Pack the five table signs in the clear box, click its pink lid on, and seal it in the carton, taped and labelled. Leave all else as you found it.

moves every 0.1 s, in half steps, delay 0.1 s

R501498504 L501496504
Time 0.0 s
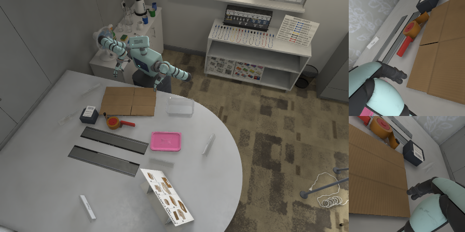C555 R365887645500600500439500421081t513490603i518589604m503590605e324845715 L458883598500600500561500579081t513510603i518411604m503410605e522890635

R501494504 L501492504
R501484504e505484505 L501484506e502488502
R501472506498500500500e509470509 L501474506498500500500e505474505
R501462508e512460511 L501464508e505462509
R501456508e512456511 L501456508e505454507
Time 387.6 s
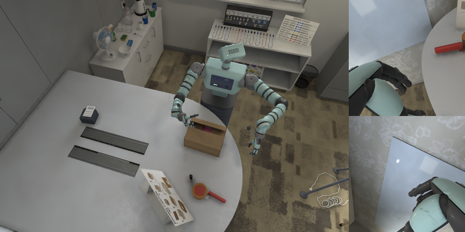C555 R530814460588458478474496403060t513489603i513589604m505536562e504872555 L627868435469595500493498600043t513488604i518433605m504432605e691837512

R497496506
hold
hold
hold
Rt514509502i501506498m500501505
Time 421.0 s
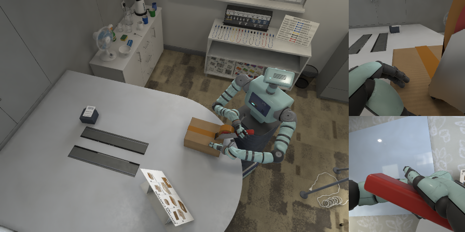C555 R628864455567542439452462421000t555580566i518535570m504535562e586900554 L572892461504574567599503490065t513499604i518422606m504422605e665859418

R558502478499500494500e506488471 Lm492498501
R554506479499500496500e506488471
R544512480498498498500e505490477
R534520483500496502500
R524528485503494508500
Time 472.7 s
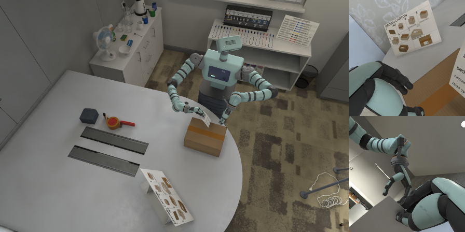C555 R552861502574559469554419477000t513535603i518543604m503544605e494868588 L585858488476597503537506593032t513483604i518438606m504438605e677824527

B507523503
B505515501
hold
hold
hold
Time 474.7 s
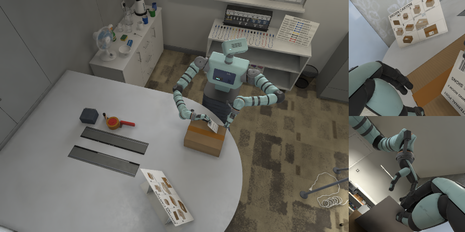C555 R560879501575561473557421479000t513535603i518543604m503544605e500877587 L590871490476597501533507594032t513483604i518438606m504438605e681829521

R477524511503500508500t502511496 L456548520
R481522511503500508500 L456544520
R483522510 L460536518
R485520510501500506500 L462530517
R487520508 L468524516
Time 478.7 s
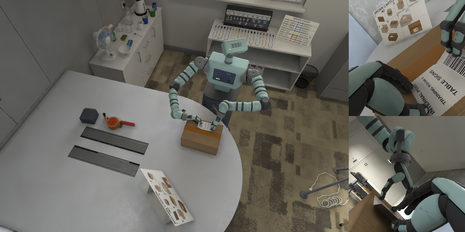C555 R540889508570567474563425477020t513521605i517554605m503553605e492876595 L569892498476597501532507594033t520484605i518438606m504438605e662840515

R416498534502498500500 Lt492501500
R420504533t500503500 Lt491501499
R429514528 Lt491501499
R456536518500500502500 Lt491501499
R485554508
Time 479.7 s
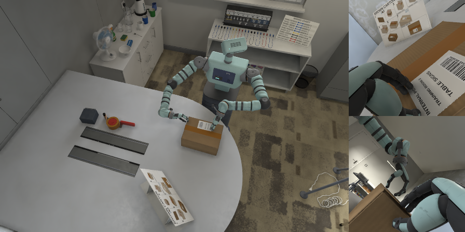C555 R518897517571565473561424478021t513525605i517557606m503559605e490876599 L569892500477597501532507594032t507483603i518438606m504438605e662841515

Ri501494499m500491500 L476504503t504501501
Ri500493499m501490500 L469504506t506501501
Ri500492499m501489499 L467504509500500500500t507501501
Ri500492498m501488498 L467506511t507501501e462500501
Ri499491498m500486498e508510497 L467504509t506501501e462498503
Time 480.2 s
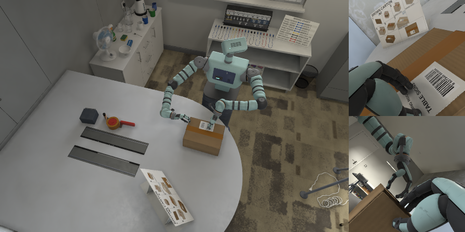C555 R521897515571565473561424478021t513525605i518557606m503560606e491877598 L563892502477597501533507594032t509483604i518438606m504438605e655841515

Rm500485497 L467504509
Ri499491498m500486497 L469504510t501500500
Rm501485497 L467504509
Rm501484496 L467504507
Ri500490498 L480504503
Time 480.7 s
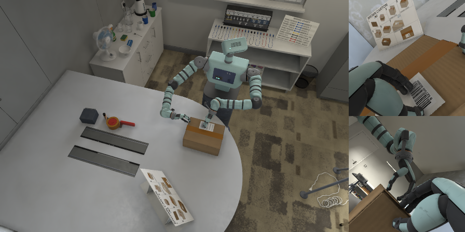C555 R522897515571565473561424479019t513525605i518555606m503558606e491877598 L553892506477597501533507594032t512482604i518438606m504438605e643841516

Ri500490497m501483495 Lt503502501
Lt504502501
Ri499490497m501482494 Lt504503501
hold
Rm501482494 L497506496
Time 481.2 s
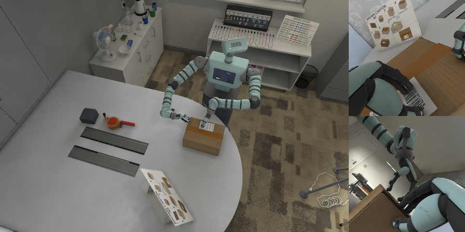C555 R522897515571565473561424479018t513525605i518554605m503556606e491877598 L551892506477597501533507594031t512482605i518438606m504438605e642841517

R505528495 L497502496t504505500i500498499m500498500
R488516502m501481494 L501480494t504512500i500492500m500492500
R469500510t500497500i499493498m501483494 L511456490t503516500i500490500m500491500
R463472513t500495500i499495498m500485493 L534444485t499508500
R468442514i500503500m499491494 L556442480t497501500
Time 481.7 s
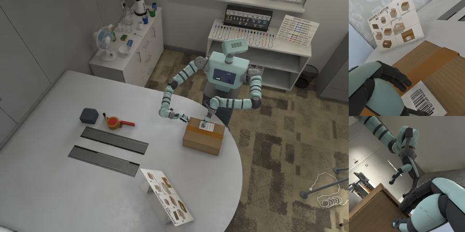C555 R517895516570567474562425477011t513522605i517549604m504544602e489875600 L555885503477597501532507594053t515495605i518429606m504430605e647836516

R478418515i501509501m499511502 L574442478
R486412514i501508501m499514504 L584444477
R487414512m500512504 L589444474
R487414510 L589446470
R483416508 L583446469
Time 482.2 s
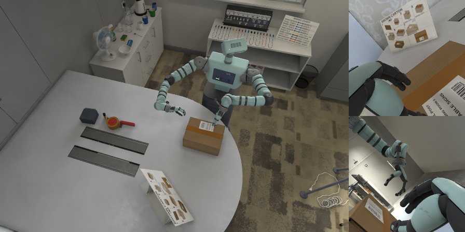C555 R510872519569567474563426477025t513520605i518558605m504558605e483864603 L576870496476597500533508594052t513493605i518428605m504429605e669829518

R479418509m500501500 L581446469
R479418509 L579446469
R483422510 L573450474
R491452507 L546470486
L518488498
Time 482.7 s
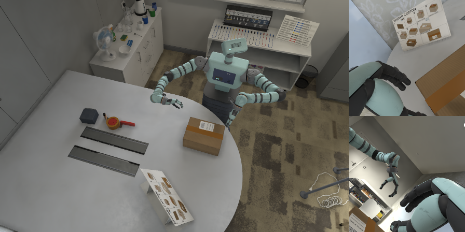C555 R505853521569567475563426477026t513520605i518558605m504559605e482855602 L594858488476597501533507594052t513493605i518428605m504429605e685825523

hold
R500498502
hold
hold
R505498503
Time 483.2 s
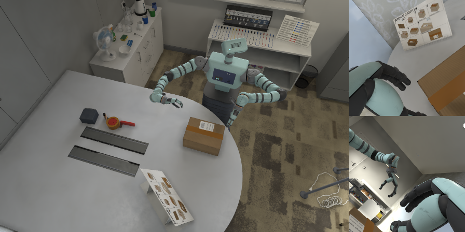C555 R505853521570567475563426477026t513520605i518558605m504559605e482854602 L595858488477597501533507594052t513493605i518428605m504429605e687824524

R506498503
hold
hold
hold
L464520515t500498500i500502500m500503500
L427542530t500492500i500508500m500505500
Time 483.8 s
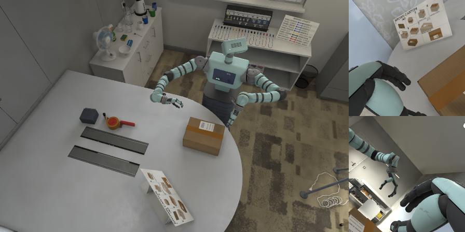C555 R505853521570567475563426477026t513520605i518558605m504559605e482854602 L594858489477597501532507594052t513493605i518428605m504429605e684825522

R501498504 L414548534500498500500t500490500i500505500m500505500
L412548534t500496500i500505500m500505500e416512477
L414546534t500496500i500504500m500505500
L418546535m500501500
L420548535500498502500t500491498i500506499m500502499
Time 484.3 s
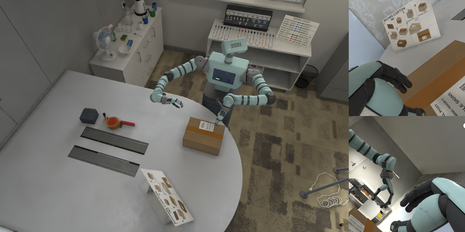C555 R505853521570567475563426477026t513520605i518558605m504559605e482854602 L570872497478597501532506595036t513485605i518437606m504437605e660829517

L422548533t500498500i500502500m500501500
L433546529t500501500i500499500
L449546523i500498500
L470542514i500499500m500501500
L487538508
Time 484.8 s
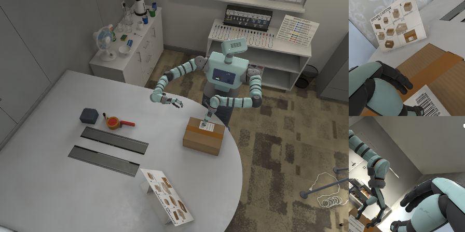C555 R505853521570567475563426477026t513520605i518558605m504559605e482854602 L552885504477597501531506595032t513482605i518438605m504437605e643835517

L499532504
L501524504
L499512504
L495506505
L490506503
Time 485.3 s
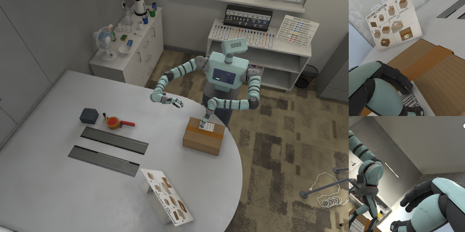C555 R506853521570567475563426477026t513520605i518558605m504559605e482854602 L549892506477597501531506595031t512482604i518438605m504438605e640840517

L488506502
Lt504502501
hold
Lt505502501
Lt506502501
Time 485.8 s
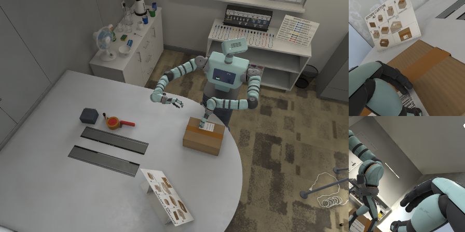C555 R506853521570567475563426477026t513520605i518558605m504559605e482854602 L548892506477597501531506595032t510483604i518438605m504438605e638840517

Lt507502501
hold
Lt507502501
hold
L500502502t506506500i500497500m500497500
L504480501498498500500t505513500i500492500m500491500
L512454498t504515500i500491500m500491500
L539442491t498507500
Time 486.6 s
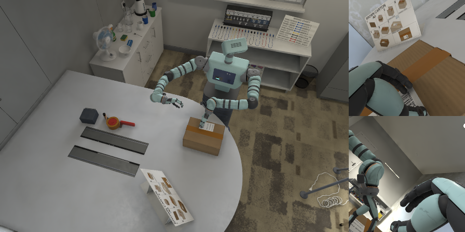C555 R505853521570567475563426477026t513520605i518558605m504559605e482854602 L548890505477597501530506595045t517490605i518433605m504433605e640838517

L566442483t496501500
L582444477t495498500
L585444474
L585446472
L581446473
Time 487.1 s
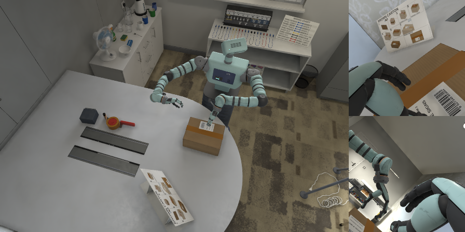C555 R506853521570567475563426477026t513520605i518558605m504559605e482854602 L566875500476597500530507595052t513494605i518429605m504429605e661829517

L581446475
L581446475
L583446475
L580450477
L549468487
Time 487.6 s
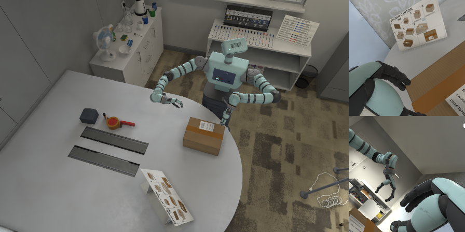C555 R505853521570567475563426477026t513520605i518558605m504559605e482854602 L586862493477597500530507595052t513493605i518429605m504429605e679825521

L518488496
L502496500
hold
hold
hold
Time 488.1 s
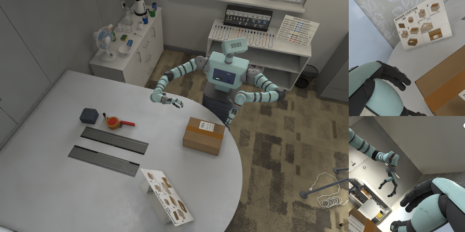C555 R505853521570567475563426477026t513520605i518558605m504559605e482854602 L592858491477597500530507595052t513493605i518429605m504429605e684824523

hold
hold
hold
hold
hold
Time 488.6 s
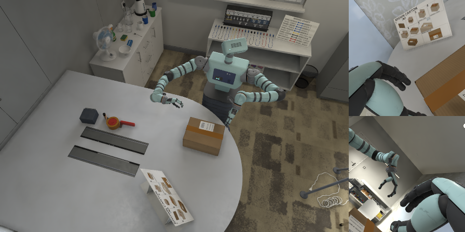C555 R506853521570567475563426477026t513520605i518558605m504559605e482854602 L592858491477597500530507595052t513493605i518429605m504429605e684823523

hold
hold
hold
hold
hold
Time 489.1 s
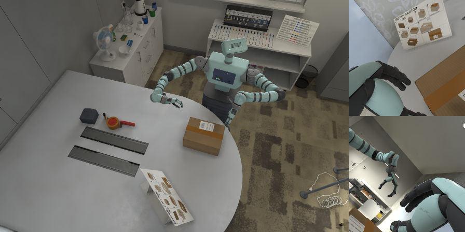C555 R505853521570567475563426477026t513520605i518558605m504559605e482854602 L592858491477597500530507595052t513493605i518429605m504429605e684823523

hold
hold
hold
hold
hold
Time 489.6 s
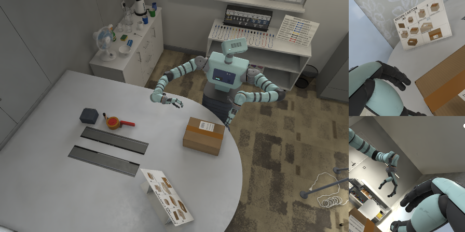C555 R505853521570567475563426477026t513520605i518558605m504559605e482854602 L592858491477597500530507595052t513493605i518429605m504429605e684823523

done
